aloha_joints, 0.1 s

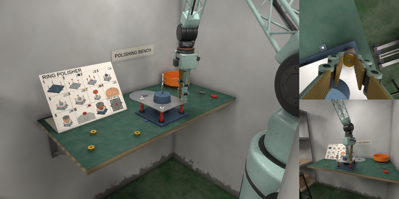R joints 28 48 104 0 28 90, 711 -360 123, 0 0 -100, -88 47 0, 27. Torso joints 227. Base. Camera -85 608 625, 68 -62 -39, -67 -74 1
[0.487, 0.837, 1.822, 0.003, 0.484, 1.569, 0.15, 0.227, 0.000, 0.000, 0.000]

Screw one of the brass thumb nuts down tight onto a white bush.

[0.487, 0.837, 1.822, 0.003, 0.483, 1.770, 0.12, 0.227, 0.000, 0.000, 0.000]
